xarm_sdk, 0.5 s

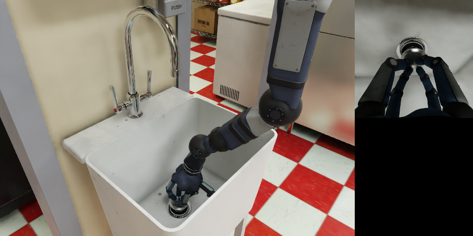R 209 103 606, 21 15 -97, 50 83 24, 15, tips 0 -14 147, 16 0 147, 0 18 147, -14 1 146. Base. Camera -285 503 1364, 65 -52 -56, -63 -78 -1
arm.set_servo_cartesian([208.8, 103.3, 606.2, 166.2, 5.7, 147.3])
arm.set_gripper_position(87)
arm.move_thumb(0.0, -13.5, 146.9)
arm.move_index(16.4, 0.3, 146.5)
arm.move_middle(0.4, 17.8, 146.6)
arm.move_ring(-14.3, 0.5, 146.0)
base.move(0.0, 0.0, 0.0)

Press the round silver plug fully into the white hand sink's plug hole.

arm.set_servo_cartesian([207.6, 101.9, 577.0, 166.2, 5.8, 147.4])
arm.set_gripper_position(5)
arm.move_thumb(1.0, 0.2, 139.9)
arm.move_index(-4.6, -2.5, 134.5)
arm.move_middle(0.4, -1.5, 137.3)
arm.move_ring(2.7, 2.1, 136.8)
base.move(-0.1, -0.3, 0.0)
